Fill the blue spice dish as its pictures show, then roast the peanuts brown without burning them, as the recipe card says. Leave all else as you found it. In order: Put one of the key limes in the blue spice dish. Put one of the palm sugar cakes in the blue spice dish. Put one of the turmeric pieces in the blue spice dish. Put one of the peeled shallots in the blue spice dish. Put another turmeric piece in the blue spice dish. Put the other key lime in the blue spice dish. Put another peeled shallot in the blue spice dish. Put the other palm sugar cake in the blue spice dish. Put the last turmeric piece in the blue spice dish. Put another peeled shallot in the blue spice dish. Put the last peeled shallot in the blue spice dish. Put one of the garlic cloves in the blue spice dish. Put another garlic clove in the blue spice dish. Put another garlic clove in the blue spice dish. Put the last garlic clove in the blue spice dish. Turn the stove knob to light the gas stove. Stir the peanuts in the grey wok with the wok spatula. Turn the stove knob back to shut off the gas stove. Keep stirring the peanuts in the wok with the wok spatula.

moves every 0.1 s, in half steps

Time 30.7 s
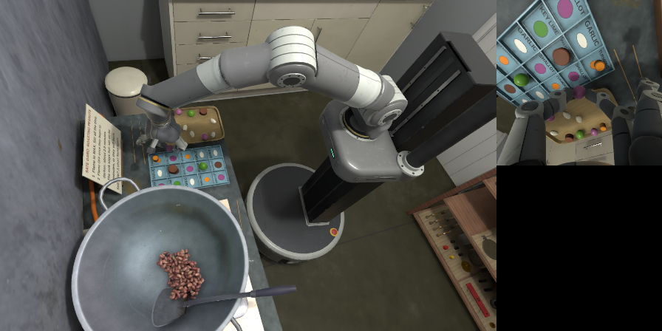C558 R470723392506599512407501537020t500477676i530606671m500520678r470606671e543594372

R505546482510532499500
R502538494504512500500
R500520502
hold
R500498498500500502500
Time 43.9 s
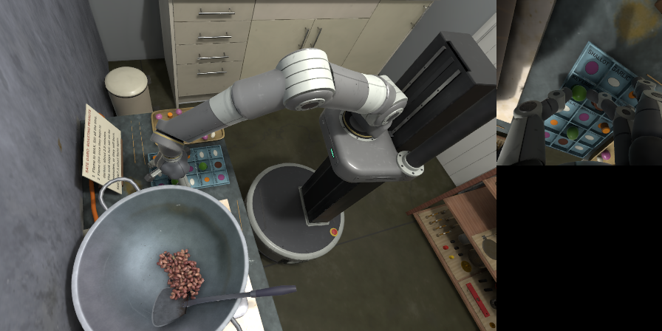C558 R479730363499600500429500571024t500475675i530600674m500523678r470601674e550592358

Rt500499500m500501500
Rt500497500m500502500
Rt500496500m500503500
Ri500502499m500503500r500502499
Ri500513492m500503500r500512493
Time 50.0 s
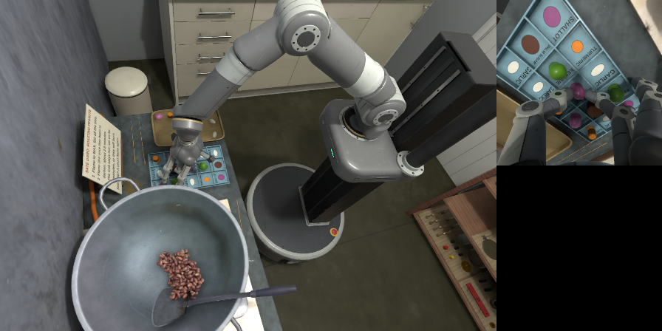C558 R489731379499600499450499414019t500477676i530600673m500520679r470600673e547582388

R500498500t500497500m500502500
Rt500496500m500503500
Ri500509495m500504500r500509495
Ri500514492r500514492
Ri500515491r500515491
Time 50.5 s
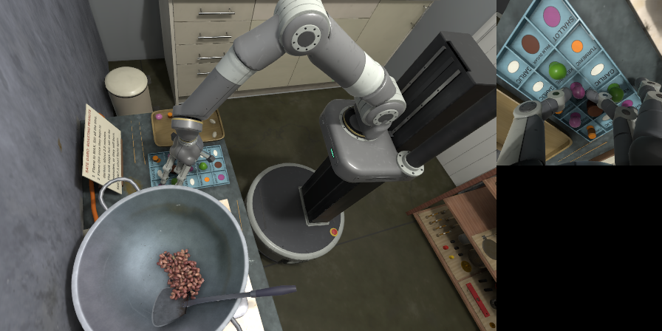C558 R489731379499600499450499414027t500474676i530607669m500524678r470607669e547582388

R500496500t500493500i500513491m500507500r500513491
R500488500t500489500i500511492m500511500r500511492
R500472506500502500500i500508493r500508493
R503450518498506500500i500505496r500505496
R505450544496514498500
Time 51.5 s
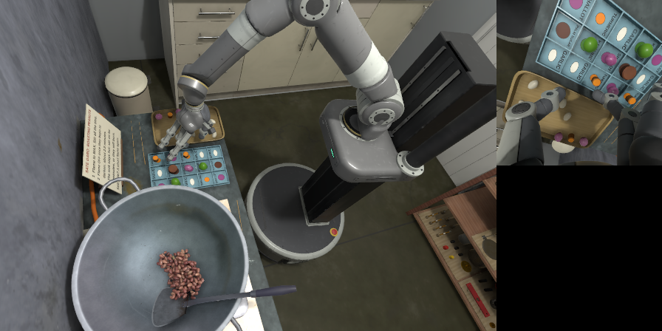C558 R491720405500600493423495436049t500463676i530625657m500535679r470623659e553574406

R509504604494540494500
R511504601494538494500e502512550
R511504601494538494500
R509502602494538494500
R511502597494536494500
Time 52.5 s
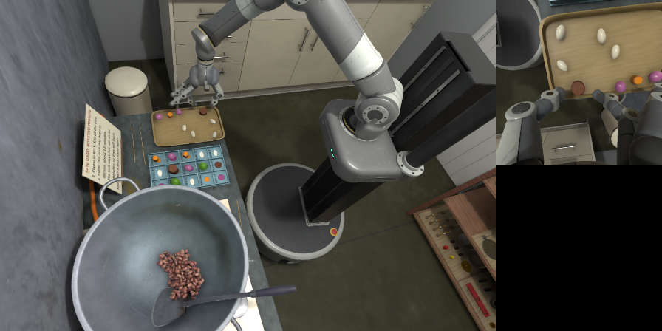C558 R496722451501598483401499488049t500462676i530625657m500535679r470622659e554581430

hold
hold
hold
R500528498t500505500m500495500r500502498
R500552498t500506500m500494500
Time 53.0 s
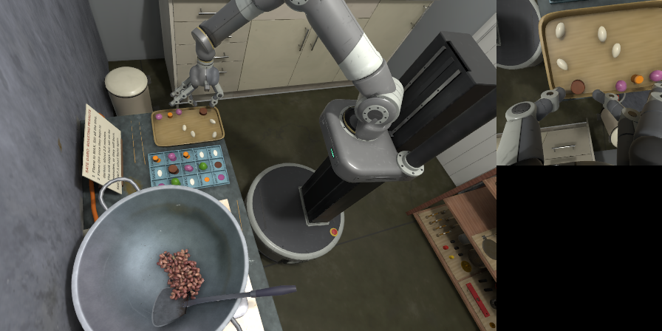C558 R496724451501599483401499488048t500463676i530625657m500534679r470622659e553583431

R500548498m500494500
R500528500t500506500m500494500
R500512500t500506500m500494500
R500506500t500506500m500494500
Rt500506500m500494500
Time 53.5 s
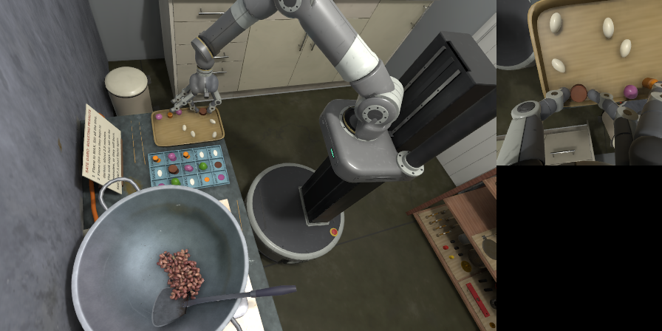C558 R496732451501599483401499488031t500472676i530625657m500525679r470621660e551588432

Rt500502499m500497499
Rt500504498i500498502m500492497r500501499
Rt500504498i500493506m500491497r500496503
Rt500506498i500491508m500491497r500494505
Ri500491507r500494504
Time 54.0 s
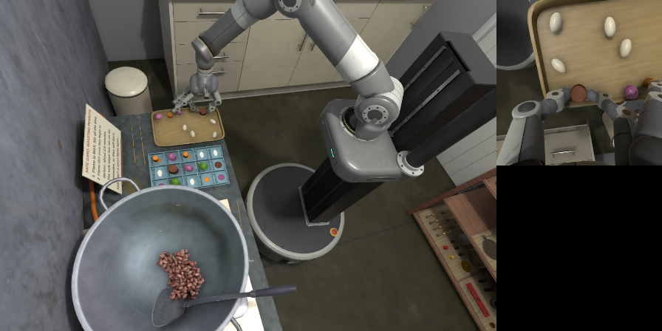C558 R496732451501599483401499488027t500473676i530619662m500523678r470615665e551588432

Ri500493505r500497502
Ri500496503m500493498r500498501
R500496500
R500494500
R502474494
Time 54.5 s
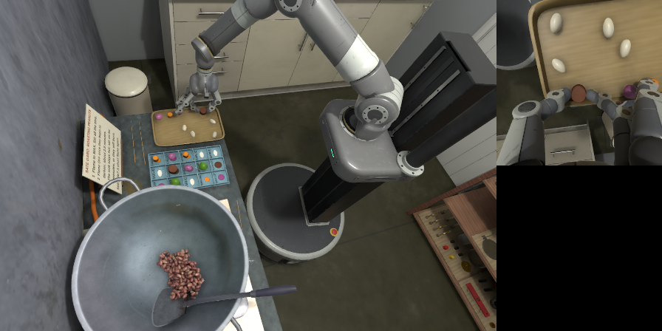C558 R496731451501599483401499488026t500474675i530610669m500523678r470607671e551587432

R505446486500504500500i500501499r500504497
R513442459500512500500
R523460426500522500500
R527482406502528500500
R531494402500530498500
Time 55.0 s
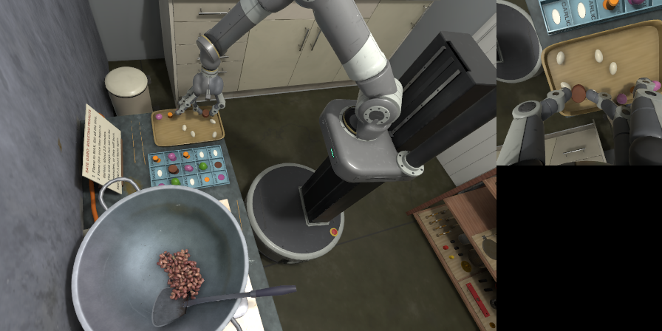C558 R500720436498599484400499503025t500474675i530607671m500522678r470606672e557574422

R533498401500530498500
R531500402500530500500
R531500400500530500500
R531500402498530498500
R531502402498528500500
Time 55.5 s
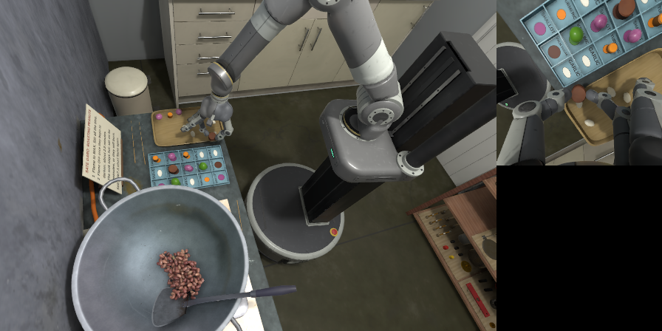C558 R509720408494599485405499532025t500474675i530606671m500522678r470606672e560566406

R531504404498528500500
R528518414498524500500
R521536432498518500500
R513544461
R505540486500502500500
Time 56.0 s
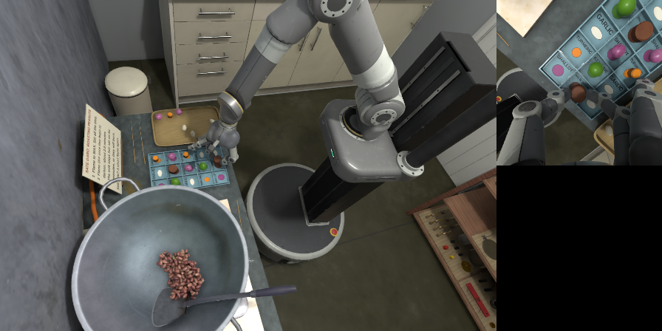C558 R516727388491598485413499550025t500474675i530606671m500522678r470606672e558567398

R502526498
R500510500
hold
hold
Rt500504499
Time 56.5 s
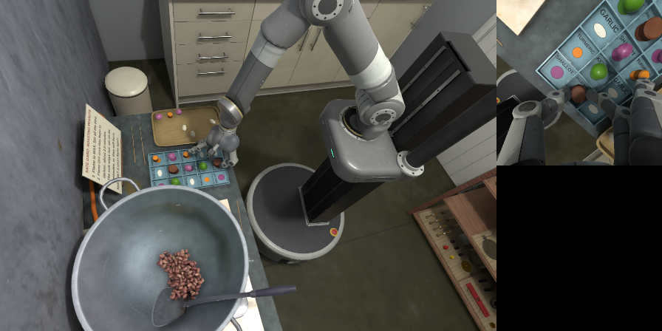C558 R516731388491598485413499550025t500474675i530606671m500522678r470606672e556569399

R500498500500502500500t500502500i500502499m500498500r500502499
Rt500499500i500501500m500501500r500501500
R500498500t500498500m500502500
Rt500497500m500503500
Rt500497500m500503500r500499501
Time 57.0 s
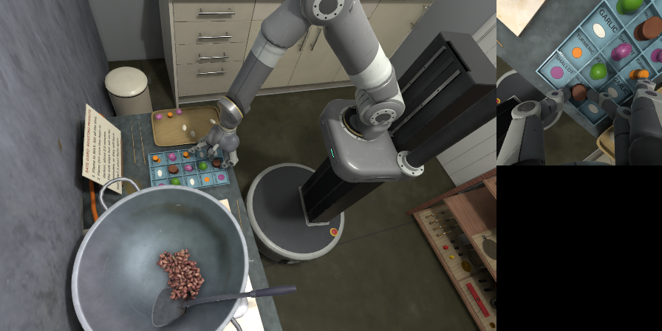C558 R516730388491598486414499551030t500472676i530606672m500525678r470606672e556569399

Ri500505496m500503500r500505497
R500498500t500497500i500508495m500504500r500512492
R500490500i500514489r500510493
R498478502t500498500m500503500
R489458511500498500500i500509493r500505496
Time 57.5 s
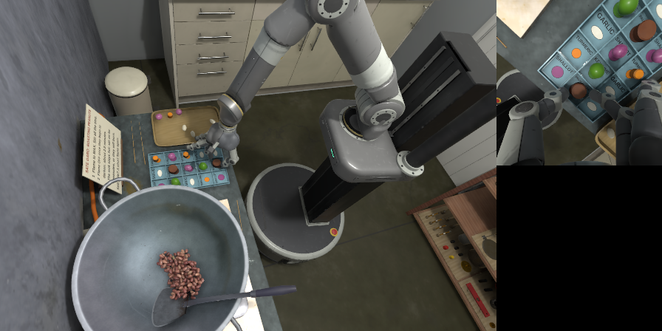C558 R515727388491598485414499551038t500468676i530614666m500529678r470616665e558567398

R476450526502496500500i500507495r500505495
R451464548504492498500r500505496
R431486565506490498500i500505496r500505496e479520485
R423500574508490497500i500506494e467534492
R425504574508490497500r500505496e464538505
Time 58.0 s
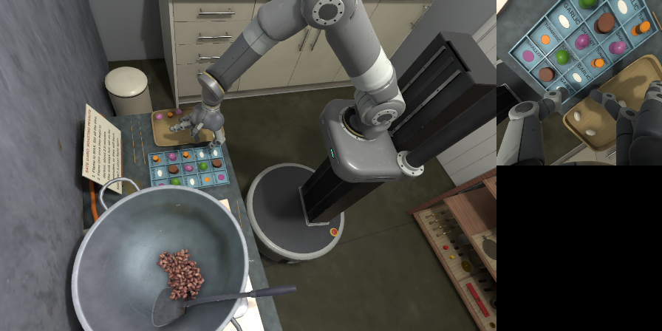C558 R499720404493599490410499543038t500468676i530621660m500530678r470621660e557568395

R427502573508490497500i500504497r500504496e463542513
R425502572508488497500i500503497r500503497
R425504574508488497500i500505496
R425502572508490499500i500502498
R425502574508490499500
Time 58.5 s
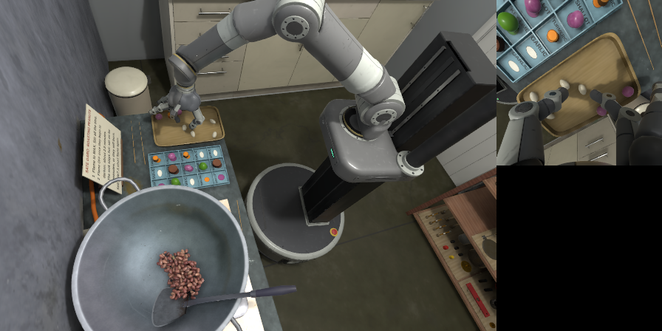C558 R478721424497600496406499533039t500468676i530624657m500530678r470625657e547581399

R427502569508490497500
R434504563506490498500
R446502552504492500500
R459500539504496502500
R474500526
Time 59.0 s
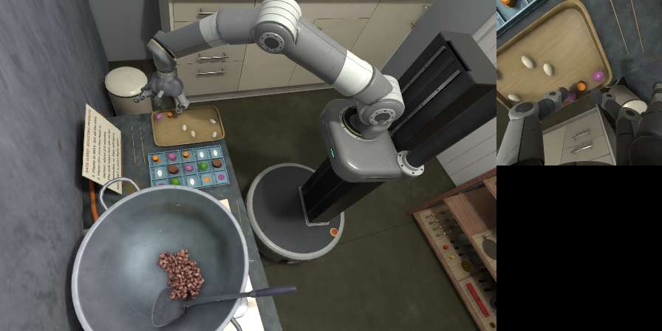C558 R463722439500600500404500527039t500468676i530625657m500530678r470625657e539597406

R489500511
hold
R500500500
hold
R500508500t500505500m500495500
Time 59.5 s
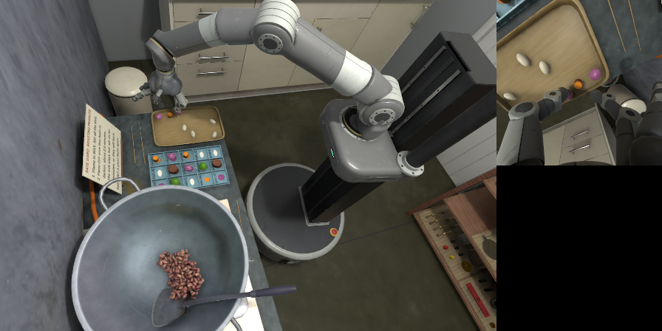C558 R462722440499600500404499527038t500468676i530625657m500530678r470625657e539598407

R504532500
R504548500m500495500
R500536502t500505500m500495500
R498518502t500505500m500495500
R502510500t500505500m500495500
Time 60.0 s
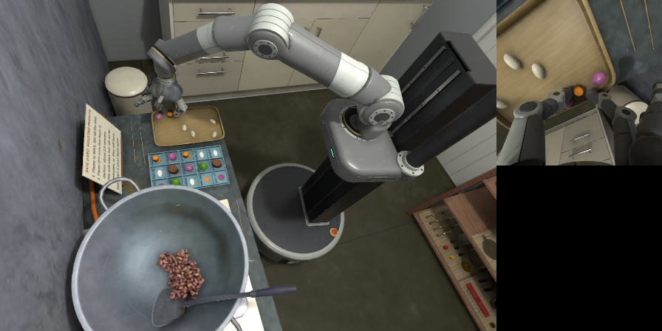C558 R463730440499600500404499527023t500476676i530625657m500522678r470625657e537603408

R506512498t500505500m500495500
Rt500505500m500495500
R504502498t500505500m500495500
Rt500501499i500499501m500496498r500499501
Rt500503498i500493506m500492496r500493506
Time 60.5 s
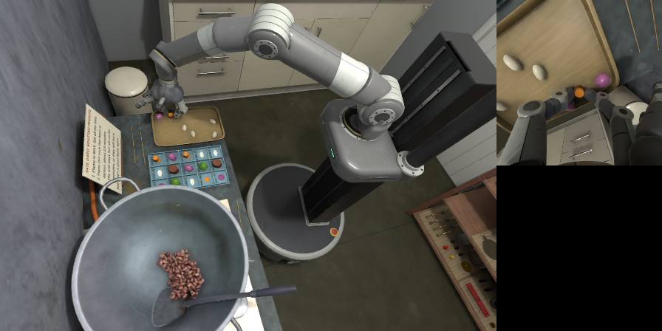C558 R464732440499600500404499527017t500479676i530624657m500519679r470625657e537603408

hold
Rt500505499i500492506m500493498r500492506
Rt500506499i500492506r500492506
Ri500492506r500492506
Ri500492505r500492505
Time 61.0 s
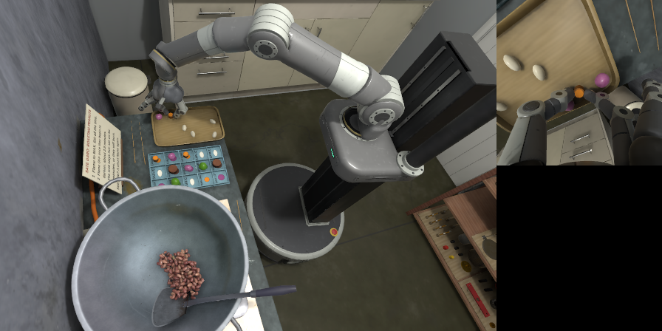C558 R464732440499600500404499527015t500479676i530612667m500518678r470612667e537603408

Ri500492505r500492505
Ri500492505r500492505
R500496500i500492504r500492504
R500486498
R505458490
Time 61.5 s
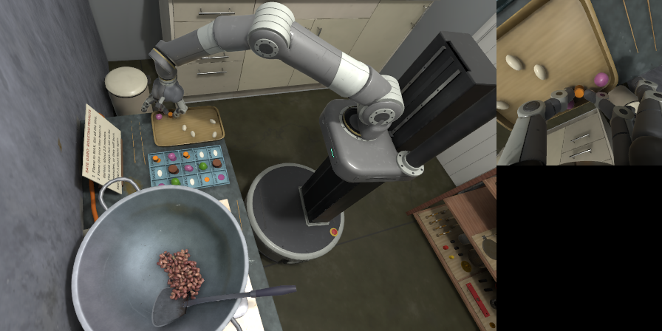C558 R464729439499600500404499527015t500479676i530600673m500518678r470600673e537602408

R516440475500502500500
R534452445500506500500
R550476418500508502500
R555490408502510502500
R557496406502510502500
